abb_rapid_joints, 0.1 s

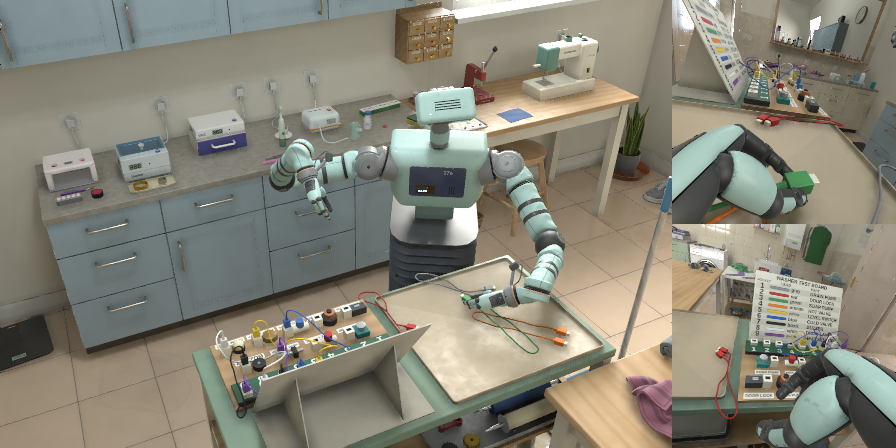R joints 25 79 29 117 131 -104 79, 434 -329 245, -1 50 -87, 100 0 -1, 16, tips 13 19 105, 13 59 106, 6 37 62. L joints 60 37 -25 65 139 -95 24, 564 103 46, -59 -59 -55, -71 71 0, 6, tips 13 -27 105, 13 -53 105, 6 -37 55. Torso joints 185. Base. Camera 2114 -62 1320, -83 -12 -55, -13 99 -2
T_ROB_R: MoveAbsJ [25.4,79.4,28.9,117.2,131.0,-103.7,79.2], vmax, fine, tool0;
T_ROB_R: g_MoveTo 16.2;
T_ROB_R: Set_thumb [13.3,19.2,104.8];
T_ROB_R: Set_index [12.9,59.3,105.9];
T_ROB_R: Set_middle [5.5,36.7,62.0];
T_ROB_L: MoveAbsJ [59.8,36.9,-25.0,65.1,138.9,-95.2,24.3], vmax, fine, tool0;
T_ROB_L: g_MoveTo 5.6;
T_ROB_L: Set_thumb [13.1,-27.0,104.7];
T_ROB_L: Set_index [12.8,-53.3,105.3];
T_ROB_L: Set_middle [5.5,-37.1,55.0];
Set_torso [185.4];
Set_base [0.0,0.0,0.0];

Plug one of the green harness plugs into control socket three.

T_ROB_R: MoveAbsJ [25.4,79.4,28.9,117.3,131.0,-103.7,79.2], vmax, fine, tool0;
T_ROB_R: g_MoveTo 16.0;
T_ROB_R: Set_thumb [13.2,19.3,104.8];
T_ROB_R: Set_index [12.8,59.5,105.7];
T_ROB_R: Set_middle [5.5,36.9,62.1];
T_ROB_L: MoveAbsJ [61.0,38.1,-25.0,66.6,139.9,-95.5,26.7], vmax, fine, tool0;
T_ROB_L: g_MoveTo 0.0;
T_ROB_L: Set_thumb [14.1,-37.0,101.7];
T_ROB_L: Set_index [13.8,-43.3,102.3];
T_ROB_L: Set_middle [5.5,-37.1,54.0];
